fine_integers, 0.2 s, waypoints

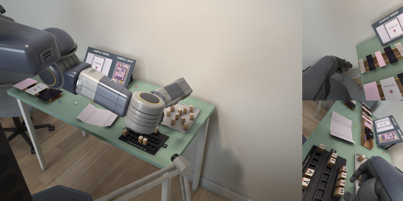R 351 -437 78, 0 1 -100, 49 87 1, 12, tips 15 27 124, 15 66 126, 7 43 74, -10 40 66, -22 39 59. L 455 329 321, 0 0 -100, -100 0 0, 96, tips 15 12 123, 21 -106 124, 4 -106 125, -13 -107 122, -28 -104 102. Base. Camera -504 -684 801, 78 25 -57, 30 -95 0
35065,-43687,7839,-7952,-30384,-115,1240,1474,2745,12431,1479,6640,12556,669,4330,7382,-992,4006,6587,-2172,3946,5931,45482,32866,32127,22202,-22200,-11,9600,1507,1204,12307,2107,-10567,12423,400,-10621,12530,-1251,-10688,12155,-2812,-10438,10221,0,0,0

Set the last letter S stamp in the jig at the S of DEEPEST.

39501,-52421,7566,-10470,-29593,-38,1233,1494,2816,12434,1461,6617,12552,657,4250,7309,-996,3996,6585,-2167,3955,5910,45451,32973,32132,22208,-22201,1,9600,1507,1204,12307,2107,-10567,12423,400,-10621,12530,-1251,-10688,12155,-2812,-10438,10221,-3,5,1
